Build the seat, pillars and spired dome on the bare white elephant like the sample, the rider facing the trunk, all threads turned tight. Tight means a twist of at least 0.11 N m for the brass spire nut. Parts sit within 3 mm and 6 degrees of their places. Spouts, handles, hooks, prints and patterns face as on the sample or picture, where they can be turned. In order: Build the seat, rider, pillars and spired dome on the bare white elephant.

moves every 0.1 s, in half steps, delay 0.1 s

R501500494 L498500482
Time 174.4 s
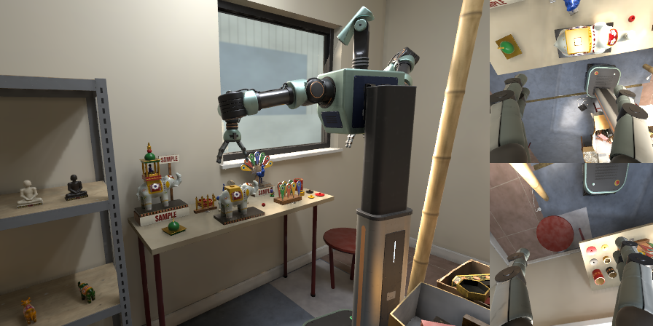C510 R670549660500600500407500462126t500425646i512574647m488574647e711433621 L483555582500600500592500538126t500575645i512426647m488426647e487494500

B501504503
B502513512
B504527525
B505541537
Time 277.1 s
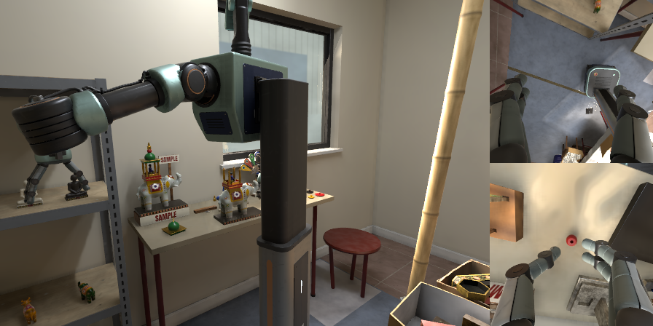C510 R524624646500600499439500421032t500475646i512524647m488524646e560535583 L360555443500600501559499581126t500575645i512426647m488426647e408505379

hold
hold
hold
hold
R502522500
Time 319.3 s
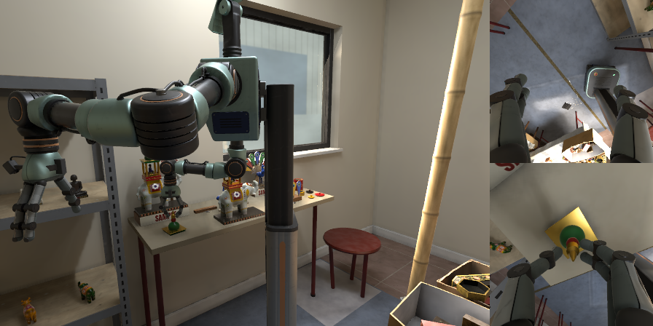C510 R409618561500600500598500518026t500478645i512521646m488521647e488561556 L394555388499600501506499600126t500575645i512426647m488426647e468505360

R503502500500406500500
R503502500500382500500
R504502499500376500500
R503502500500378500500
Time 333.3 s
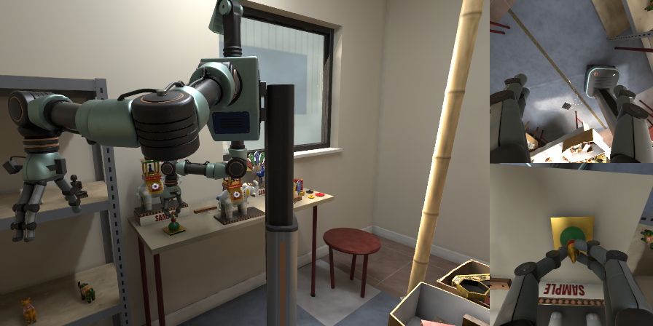C510 R410619561500600500418500443009t500487645i512512646m488514646e489561556 L394555388499600501506499600126t500575645i512426647m488426647e468506360

R501506499500626500500
R501506499500624500500
R500506500500624500500
R500506500500624500500
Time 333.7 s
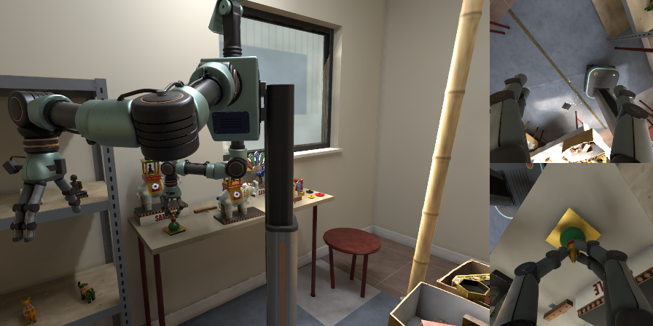C510 R410619560500600500403500524009t500487645i512512645m488514646e489561556 L394555388499600501506499600126t500575645i512426647m488426647e468506360

R501506501500626500500
R500506503500624500500
R500506503500622500500
R500506503500624500500
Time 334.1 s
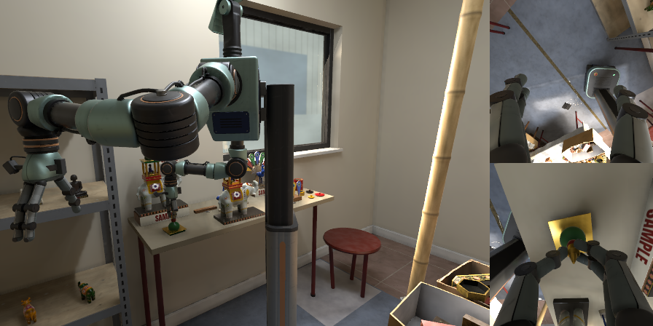C510 R409619560500600500456500590009t500487645i512512645m488514646e489561555 L394555388499600501506499600126t500575645i512426647m488426647e468506360

R500506503500624500500
R501506504500624500500
R501506504500622500500
R501506504500622500500
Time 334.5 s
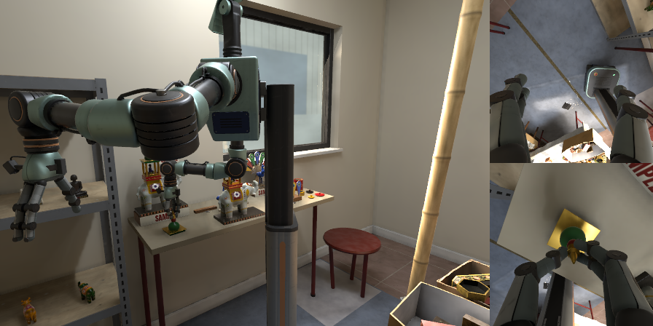C510 R409619560500600500540500592009t500487645i512512645m488514646e488561555 L394555388499600501506499600126t500575645i512426647m488426647e468506360

R501506504500624500500
R501506504500618500500
R503506503500578500500
hold
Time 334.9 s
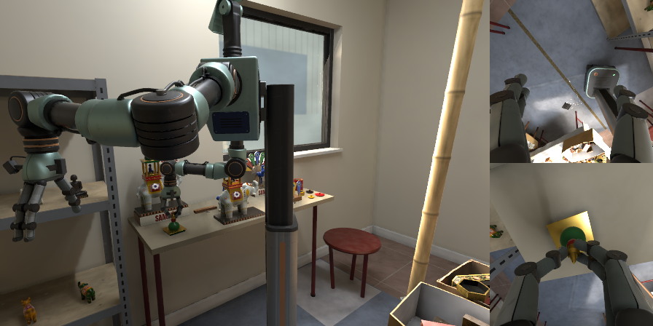C510 R408619561500600500591500541009t500487645i512512646m488514646e488561556 L394555388499600501506499600126t500575645i512426647m488426647e468506360

hold
R504506501499502499500
hold
hold
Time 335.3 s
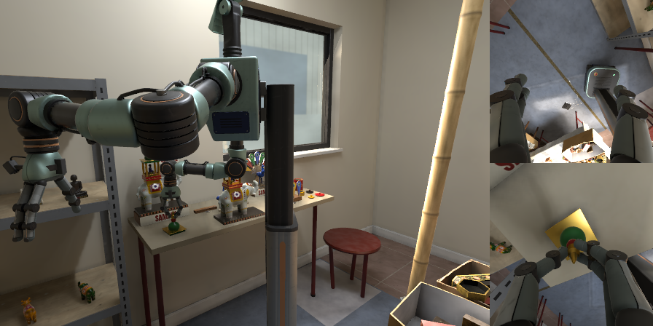C510 R408619561500600500598500518009t500487645i512512646m488514646e488561556 L394555388499600501506499600126t500575645i512426647m488426647e468506360

R503502500500500500500t500511496i500494498m500489496
R503498500t500504499i500498500m500496499
Rt500499500i500501500m500501500
Rt500498500i500502500m500502500
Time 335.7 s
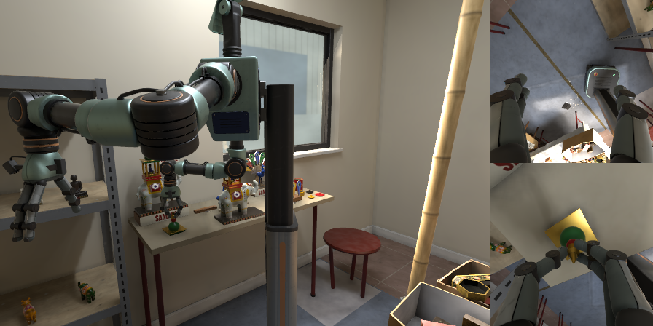C510 R409618561500600500598500518010t500486645i512512646m488514646e488561556 L394555388499600501506499600126t500575645i512426647m488426647e468505360

Rt500497499i500503499m500503499
Rt500496500i500504500m500504500
Rt500494500i500507500m500506500
Rm500504500
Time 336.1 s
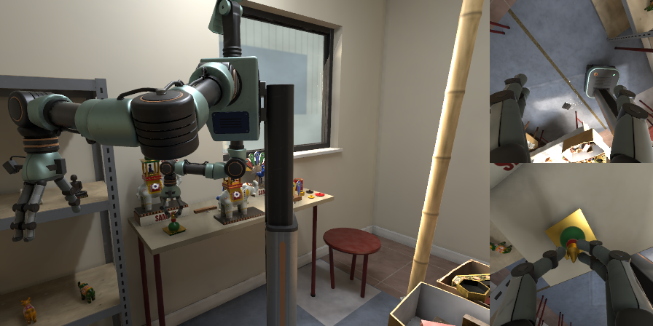C510 R409618561500600500598500518018t500482645i512516646m488518646e488561556 L394555388499600501506499600126t500575645i512426647m488426647e468505360

Rm500502500
R503502503500488500500t500498500
R501502501500448500500
R503502500500406500500
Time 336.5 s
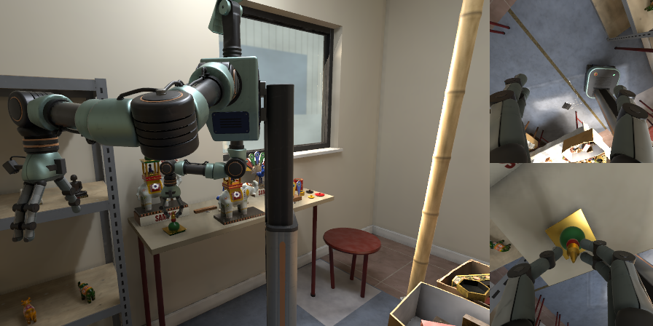C510 R409618561500600500597500524026t500478645i512521646m488521646e488561556 L394555388499600501506499600126t500575645i512426647m488426647e468505360

R503502500500382500500
R504502499500376500500
R504502499499376501500
R504502499499376501500
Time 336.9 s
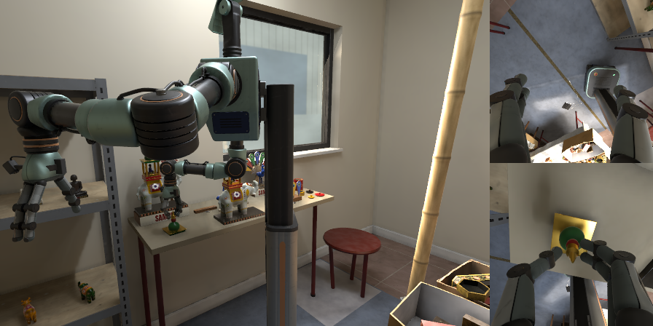C510 R409618560500600500550500587027t500477645i512521646m488521646e488561555 L394555388499600501506499600126t500575645i512426647m488426647e468505360

R504502501500376500500
R504502501500376500500
R506502503500376500500
R506502503500378500500
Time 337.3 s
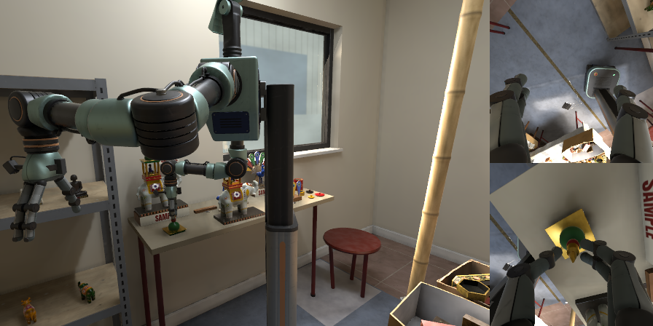C510 R409618560500600500476500597027t500477645i512521646m488521646e489561555 L394555388499600501506499600126t500575645i512426647m488426647e468505360

R504502504500378500500
R503502503500376500500
R503502503500376500500
R503502503500378500500
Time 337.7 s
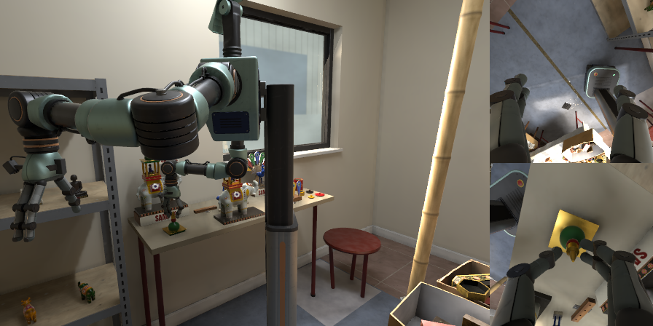C510 R410618560500600500406500535027t500477645i512521646m488521646e489561555 L394555388499600501506499600126t500575645i512426647m488426647e468505360

R503502506500376500500
R503502506500376500500
R501502504500378500500
R500502503500378500500
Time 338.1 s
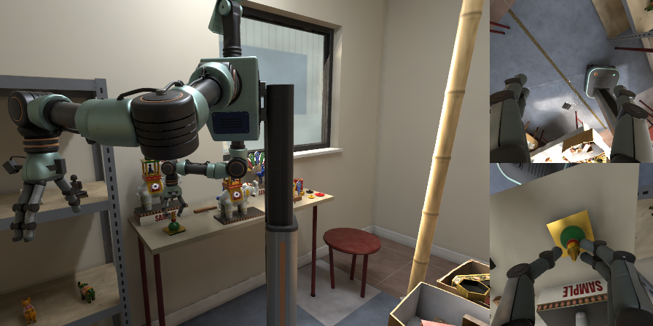C510 R410618561500600500408500461027t500477645i512521646m488521646e490561556 L394555388499600501506499600126t500575645i512426647m488426647e468505360

R500502503500376500500
R500502503499376499500
R499502501499376499500
R497502503500374500500
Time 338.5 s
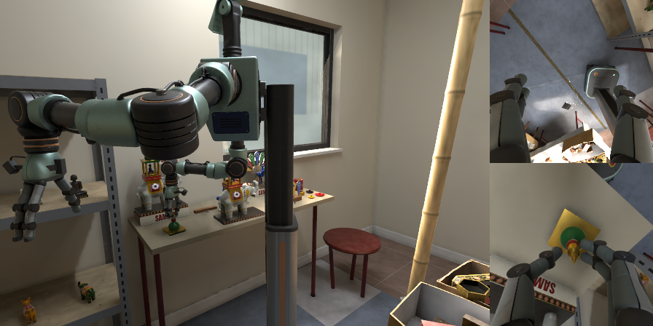C510 R410618561500600500479500402027t500477645i512521646m488521646e489561556 L394555388499600501506499600126t500575645i512426647m488426647e468505360

R499502501500374500500
R500502500500378500500
R500502500500378500500
R500502500500386500500
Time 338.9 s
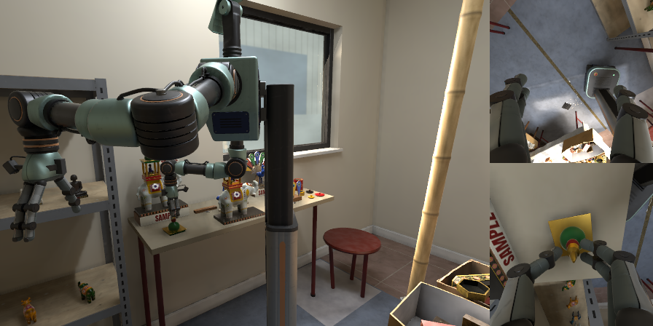C510 R409618561500600500561500421027t500477645i512521646m488521646e488561556 L394555388499600501506499600126t500575645i512426647m488426647e468505360

R500502500500428500500
hold
R501502501499496501500
hold
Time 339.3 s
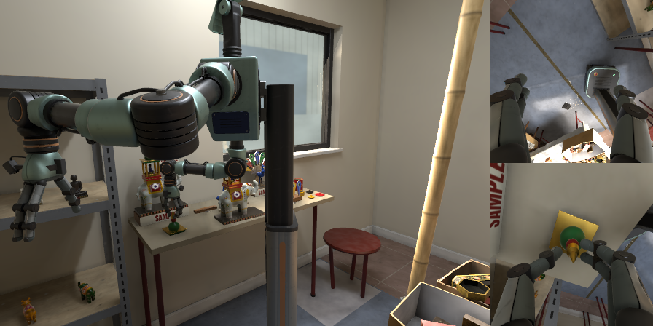C510 R409618561500600500589500454027t500477645i512521646m488521646e488561556 L394555388499600501506499600126t500575645i512426647m488426647e468505360

hold
Rt500505500i500496500m500496500
hold
Rm500496500
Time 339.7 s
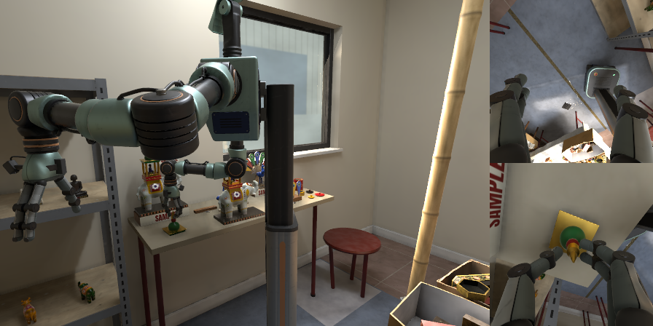C510 R409618561500600500589500454023t500480645i512519646m488520646e488561556 L394555388499600501506499600126t500575645i512426647m488426647e468505360

Rt500505500i500496500m500496500
Rm500496500
Rt500504500i500496500m500496500
Rt500499500i500496500m500500501
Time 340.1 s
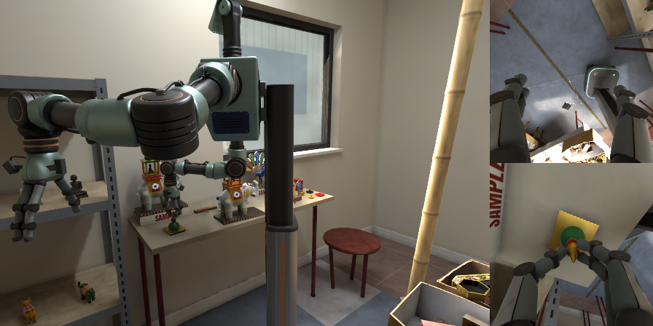C510 R409618561500600500589500454013t500485646i512515646m488515647e488561556 L394555388499600501506499600126t500575645i512426647m488426647e468505360

Rt500499500m500501500
Rt500507498i500497499m500495498
Rt500516493i500491496m500488495
Rt500515494i500491496
R503504503t500515493i500489495m500488495
R503506503500510500500t500515493i500488495m500488495
R503508503500552500500
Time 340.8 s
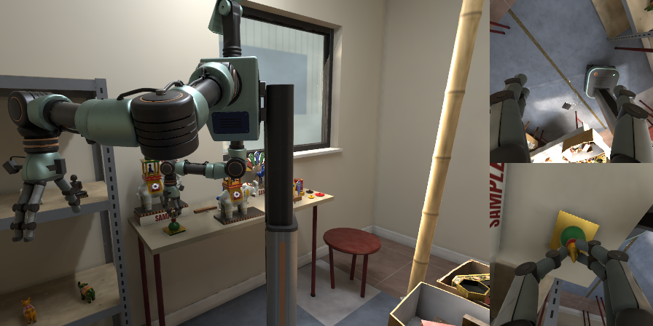C510 R409619561500600500589500454009t500487645i512513646m488514646e488561556 L394555388499600501506499600126t500575645i512426647m488426647e468505360

R504506504500594500500t500516492i500487495m500487495
R506506503500618500500t500519491i500485494m500485495
R506506503500622500500t500521489i500483493m500483493
R504506501500624500500t500522488i500482492
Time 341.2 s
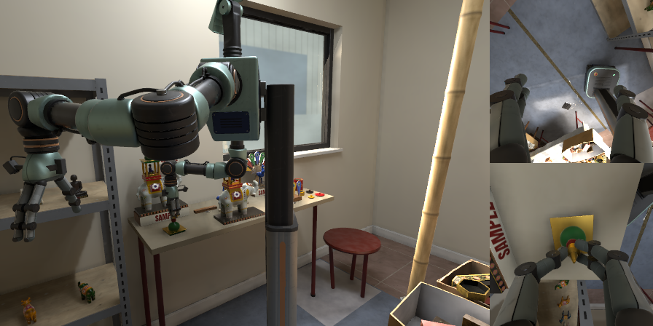C510 R409619561500600500553500415009t500488644i512513646m488513646e488561556 L394555388499600501506499600126t500575645i512426647m488426647e468506360

R506506500500622500500
R506506500500622500500i500483492
R504506499500620500500
R504504499500624500500
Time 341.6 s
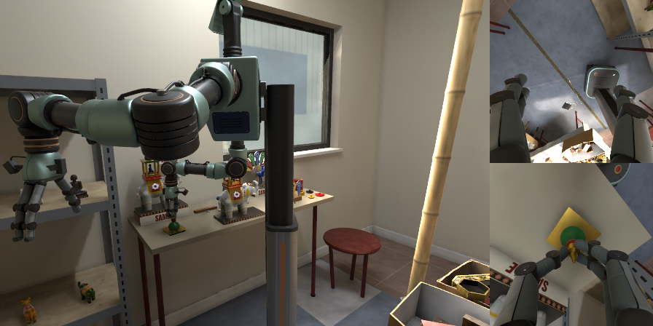C510 R410619561500600500472500404008t500488644i512513645m488513646e489561556 L394555388499600501506499600126t500575645i512426647m488426647e468506360

R504504499499622501500
R501506499499624501500
R501504499500620500500
R501504499500622500500
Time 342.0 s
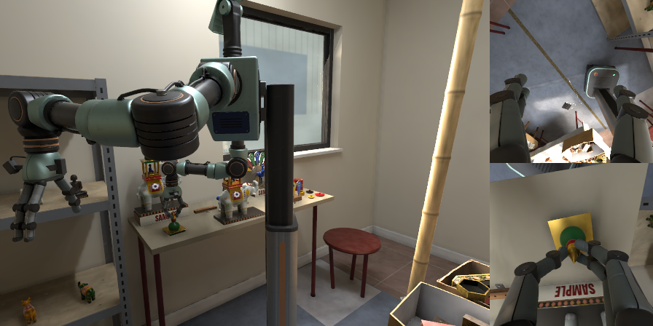C510 R410619561500600500409500458008t500488644i512513645m488513646e490561556 L394555388499600501506499600126t500575645i512426647m488426647e468506360

R501506499500622500500
R499506499500622500500
R499506499500622500500
R499506501499624501500
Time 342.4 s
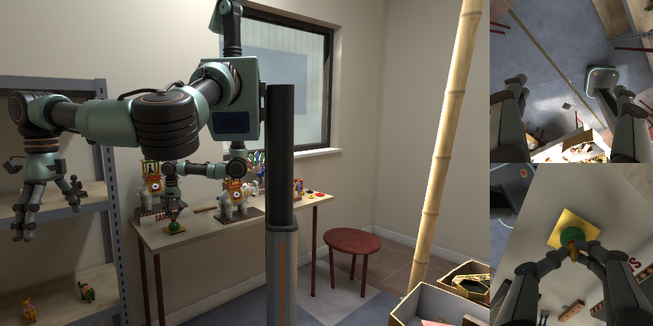C510 R410619560500600500405500530008t500488644i512513645m488513646e489561555 L394555388499600501506499600126t500575645i512426647m488426647e468506360

R499506501499620501500
R499506501500622500500
R499506501500622500500
R499506504500620500500
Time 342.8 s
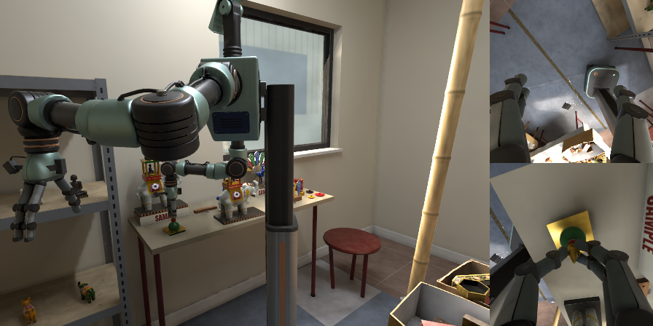C510 R409619560500600500470500596008t500488644i512513645m488513646e489561555 L394555388499600501506499600126t500575645i512426647m488426647e468506360

R499506504500620500500
R500506506500612500500
R501506504500598500500
R504506504500590500500
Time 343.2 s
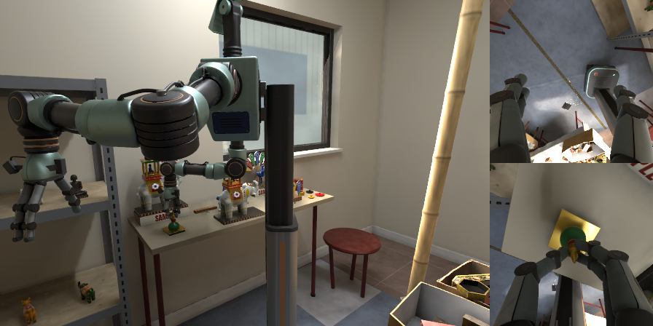C510 R409619560500600500549500587008t500488644i512512645m488514646e488561555 L394555388499600501506499600126t500575645i512426647m488426647e468506360

R503506503500582500500i500487495m500480492
R503506503500572500500
R503506503500562500500
R503506503499550501500
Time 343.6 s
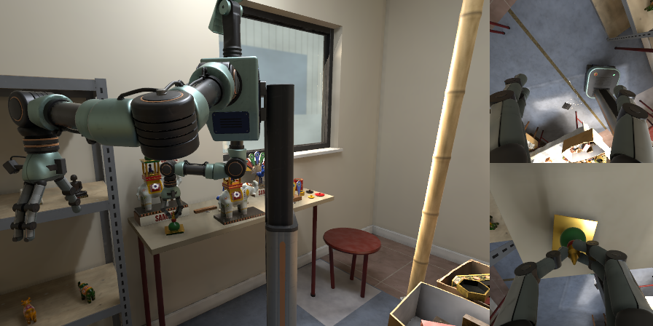C510 R409619560500600501589500546007t500488644i512510644m488515646e488561555 L394555388499600501506499600126t500575645i512426647m488426647e468505360

R503506503499538501500
R503506503500522500500
Ri500489495m500479491
hold
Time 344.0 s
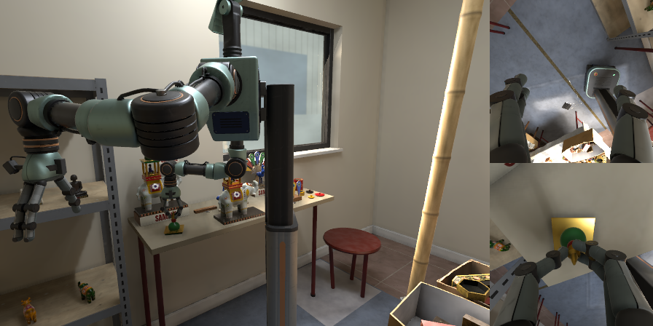C510 R408619560500600500598500522007t500488644i512509644m488515646e488561555 L394555388499600501506499600126t500575645i512426647m488426647e468506360

hold
R503500503t500515493i500493497m500485494
R503496503t500505498i500498499m500495498
Rt500499500i500501500m500501500
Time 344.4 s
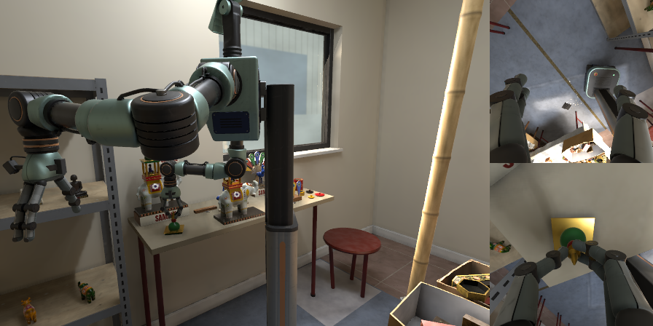C510 R409619560500600501598500520007t500488644i512509644m488515646e488561555 L394555388499600501506499600126t500575645i512426647m488426647e468506360

Rt500498500i500501500m500502500
Rt500497500i500502500m500503500
Rt500496500i500504500m500504500
Rt500494500i500508501m500505500
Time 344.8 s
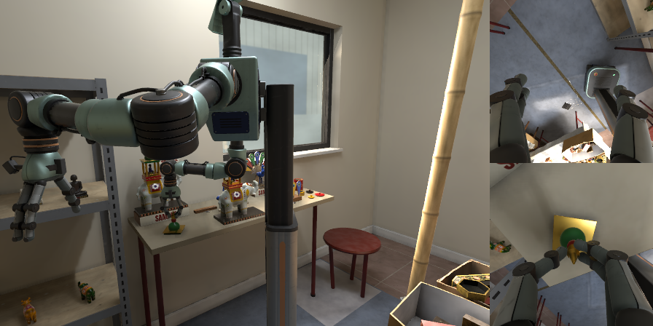C510 R409619561500600501598500520013t500485645i512512645m488518647e488561555 L394555388499600501506499600126t500575645i512426647m488426647e468505360

Rt500494500i500508501m500503500
Rt500496501m500501500
R501502501499494501500t500494501i500507501m500503500
R503504500499476501500t500487501i500514501m500512500
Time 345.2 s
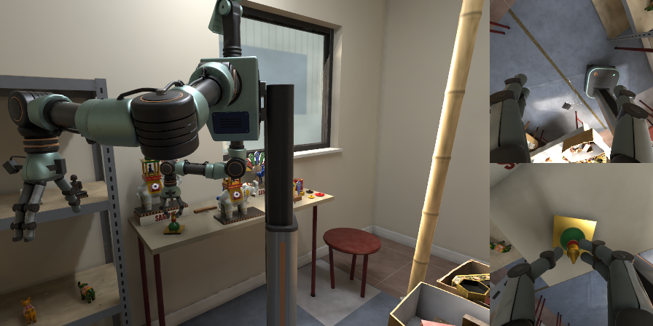C510 R409618561500600501598500520025t500479645i512520646m488522647e488561555 L394555388499600501506499600126t500575645i512426647m488426647e468505360

R504506501500450503500t500481500i500520501m500519500
R504510499500420506500i500516500
R503512500500400508500
R504512501501390510500
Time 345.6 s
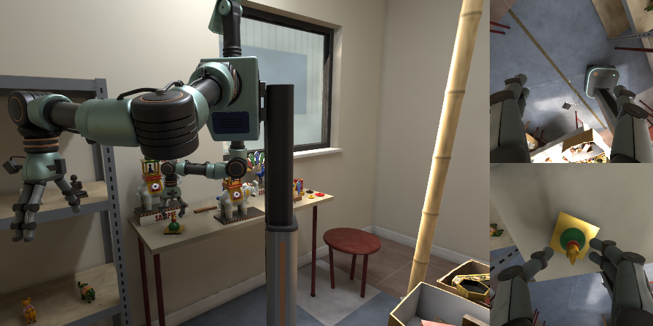C510 R409619560498600500587502550059t500462646i512537647m488537647e490561556 L394555388499600501506499600126t500575645i512426647m488426647e468505360

R504512501504386510500
R506512500506388509500
R504512501507388510500
R504512501508388511500
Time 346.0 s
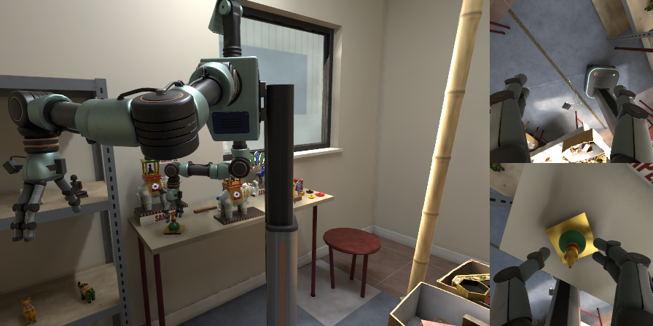C510 R409621560492600498526504597065t500459645i512541647m488541647e493561557 L394555388499600501506499600126t500575645i512426647m488426647e468505360

R504512501510388513500
R504512501511390512500
R506514503514386512500
R506514503515386513500
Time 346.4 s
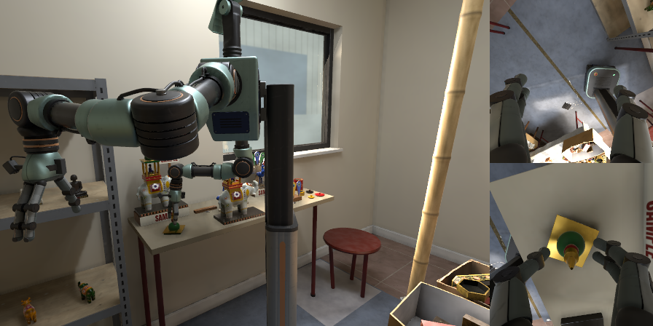C510 R409623560486599497450496587065t500458645i512541647m488541647e497560558 L394555388499600501506499600126t500575645i512426647m488426647e468505360

R506514503515386513500
R503512503518390513500
R504512501520390515500
R503512503521392513500
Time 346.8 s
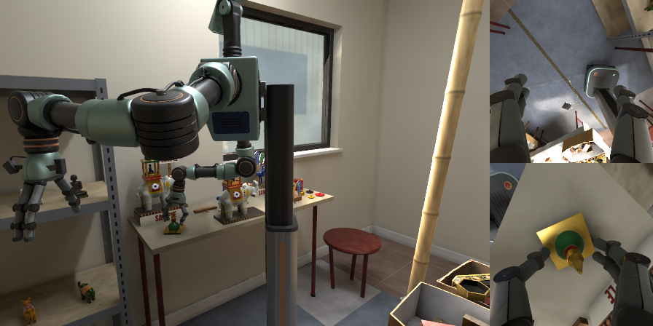C510 R410626560481598495404483524065t500458645i512541647m488541647e500560559 L394555388499600501506499600126t500575645i512426647m488426647e468506360

R503512503522390515500
R503514503525388515500
R503512503527390516500
R501512501527392516500
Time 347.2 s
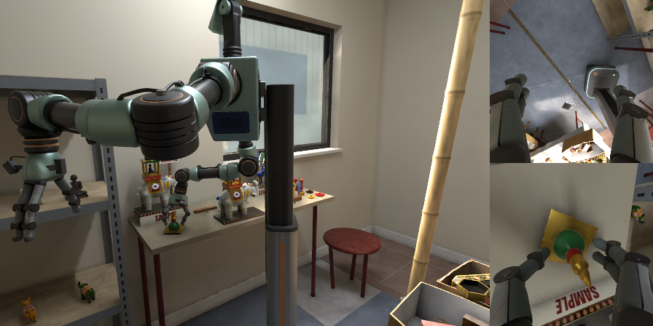C510 R410628560476597493418476448065t500458645i512541647m488541647e503559560 L394555388499600501506499600126t500575645i512426647m488426647e468506360

R501512501528392515500
R504512501529392516500
R503512503529398516500
R503510503525416515500
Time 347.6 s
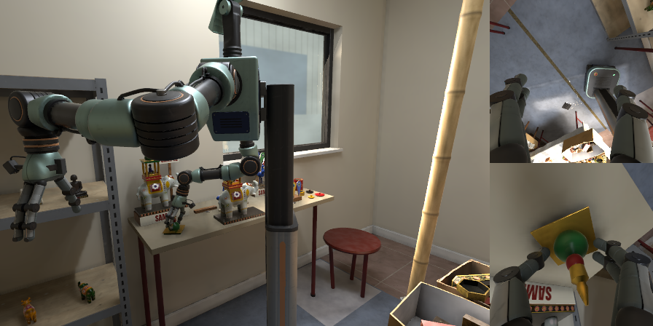C510 R410630560471595492480485403065t500458645i512541647m488541647e505559561 L394555388499600501506499600126t500575645i512426647m488426647e468506360

R501508501520438512500
R501504501511468506500
hold
R501502501
